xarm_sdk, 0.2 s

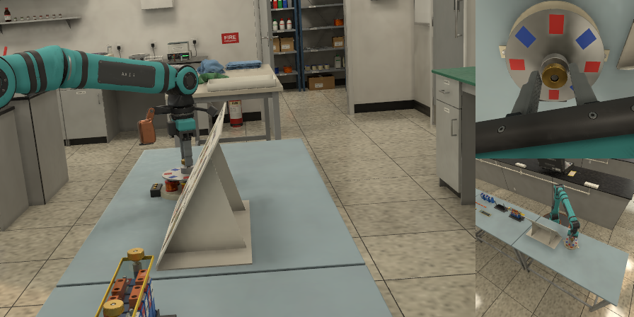R 627 464 93, 0 0 -100, 15 -99 0, 39. Base. Camera 592 -1239 488, 10 97 -23, 99 -12 -8
arm.set_servo_cartesian([627.4, 464.1, 92.7, -180.0, 0.0, 8.5])
arm.set_gripper_position(302)
base.move(0.0, 0.0, 0.0)

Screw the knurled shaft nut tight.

arm.set_servo_cartesian([627.5, 464.4, 92.0, -180.0, 0.1, 20.0])
